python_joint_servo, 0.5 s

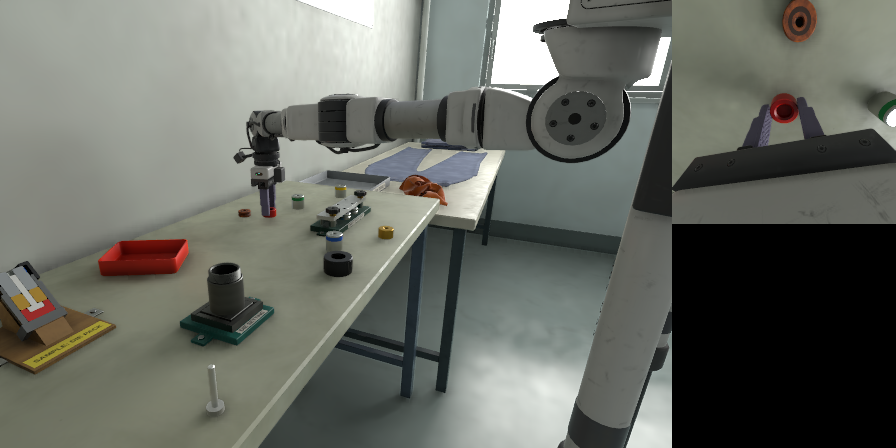R joints -15 86 94 32 89 85 128, 948 -13 38, 0 0 -100, 57 -82 0, 36. Torso joints 643. Base. Camera 74 587 356, 68 -66 -33, -70 -72 1
arm.servo_j([-0.263, 1.500, 1.639, 0.560, 1.547, 1.477, 2.233])
arm.gripper.move(0.036)
torso.move(0.643)
base.move(0.000, 0.000, 0.000)

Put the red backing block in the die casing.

arm.servo_j([-0.454, 1.641, 1.593, 0.870, 1.498, 1.600, 2.115])
arm.gripper.move(0.000)
